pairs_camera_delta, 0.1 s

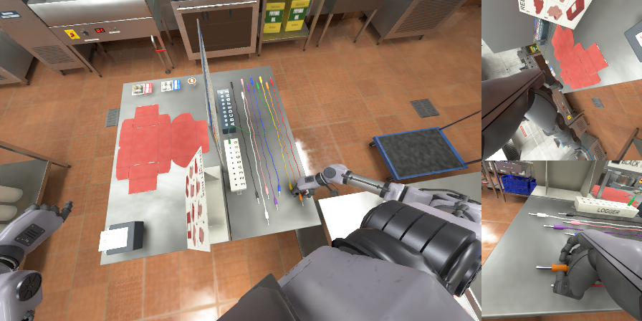R 307 187 830, -2 72 69, -98 -15 12, 9, tips 16 30 108, 22 63 109, 5 44 74, -11 40 66, -27 38 59. L -573 160 464, -77 -19 60, -59 57 -57, 71, tips 15 12 123, 26 -104 124, 5 -44 74, -11 -40 66, -27 -37 59. Base. Head -34 69. Camera 843, 0 -36 -93

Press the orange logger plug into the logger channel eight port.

R: position x=+0 y=+2 z=+6 rotation rx=+0.1 ry=+0.1 rz=-0.1 grip=-1 thumb thumb_x=+0 thumb_y=+0 thumb_z=+0 index index_x=+0 index_y=+0 index_z=+0 middle middle_x=+0 middle_y=+0 middle_z=+0 ring ring_x=+0 ring_y=+0 ring_z=+0 little little_x=-1 little_y=+0 little_z=+0 | L: position x=+0 y=+0 z=+0 grip=+1 thumb thumb_x=+0 thumb_y=+0 thumb_z=+0 index index_x=+0 index_y=+0 index_z=+0 middle middle_x=+0 middle_y=+0 middle_z=+0 ring ring_x=+0 ring_y=+1 ring_z=+0 little little_x=+0 little_y=+0 little_z=+0 | base forward=+0 left=+0 turn_left=+0.0
